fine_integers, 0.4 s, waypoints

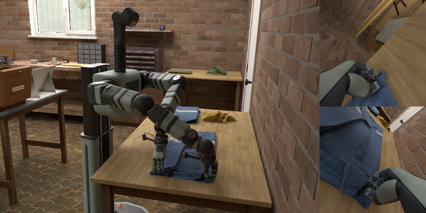R 609 -183 816, 0 0 -100, 8 100 0, 1, tips 16 35 103, 22 49 105, 4 49 105, -11 46 103. L 385 -228 817, 1 -3 -100, -36 93 -3, 0, tips 15 -37 102, 22 -49 105, 3 -50 104, -11 -48 103. Base. Camera 886 -1315 1438, -40 88 -26, 91 42 2
60925,-18276,81630,1279,31341,-39,149,1611,3465,10271,2232,4886,10514,363,4861,10460,-1102,4564,10318,38508,-22811,81663,-5718,30804,-451,41,1475,-3664,10182,2244,-4915,10458,349,-5015,10427,-1054,-4849,10293,0,0,0

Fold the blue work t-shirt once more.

60716,-17821,84630,1345,31327,51,0,1762,6229,8785,1683,3209,9767,382,3936,10062,-1074,4453,10214,38298,-22357,84163,-5858,30784,-347,0,1675,-6035,8839,1715,-3309,9738,385,-4416,10167,-1060,-4610,10209,27,-2,-6
